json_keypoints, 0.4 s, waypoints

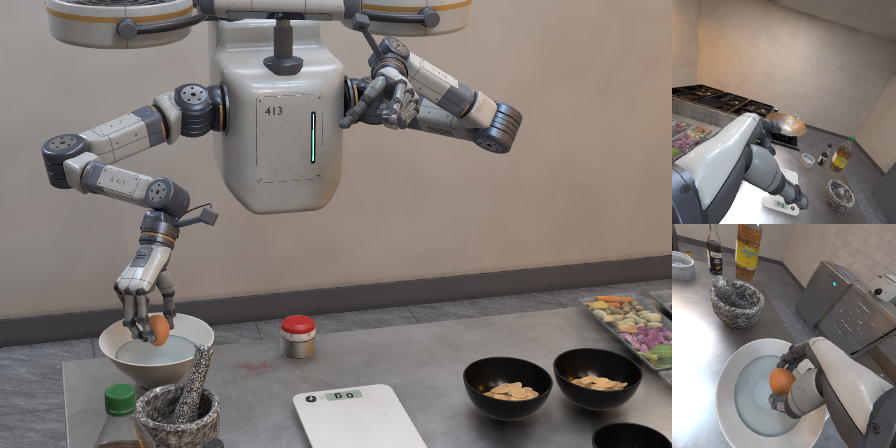R 484 -309 953, 16 15 -98, 68 -73 0, 36, tips 15 19 124, 24 71 125, 6 71 125, -10 42 56, -22 42 51. L 444 59 1278, 54 -68 -50, -84 -47 -27, 72, tips 15 12 123, 16 -105 124, 6 -44 75, -10 -40 66, -21 -39 60. Camera 2153 -455 1815, -89 24 -38, 25 97 2
{"right": {"points": [464.7, -327.1, 1069.7, 464.8, -288.7, 952.6, 503.3, -330.0, 952.7], "thumb": [15.2, 19.3, 124.2], "index": [24.0, 70.7, 125.3], "middle": [5.8, 70.8, 125.0], "ring": [-10.3, 41.9, 56.1], "little": [-21.8, 41.6, 51.1]}, "left": {"points": [379.5, 140.6, 1337.9, 405.4, 37.8, 1265.2, 482.8, 80.8, 1290.2], "thumb": [15.1, 12.3, 123.0], "index": [15.5, -105.5, 123.8], "middle": [5.7, -43.8, 74.6], "ring": [-9.9, -40.1, 66.1], "little": [-21.4, -38.8, 59.9]}}

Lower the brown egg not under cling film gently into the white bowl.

{"right": {"points": [464.3, -326.3, 1025.0, 469.6, -293.4, 907.9, 497.8, -323.7, 907.9], "thumb": [16.3, 30.9, 122.2], "index": [23.4, 65.3, 124.6], "middle": [5.8, 65.1, 123.3], "ring": [-10.1, 41.8, 56.6], "little": [-21.4, 41.6, 51.2]}, "left": {"points": [379.5, 140.7, 1337.9, 405.4, 37.9, 1265.3, 482.7, 80.8, 1290.3], "thumb": [15.0, 12.0, 123.1], "index": [15.4, -105.6, 124.0], "middle": [6.0, -43.6, 75.2], "ring": [-10.0, -40.1, 66.3], "little": [-21.2, -38.9, 59.8]}}
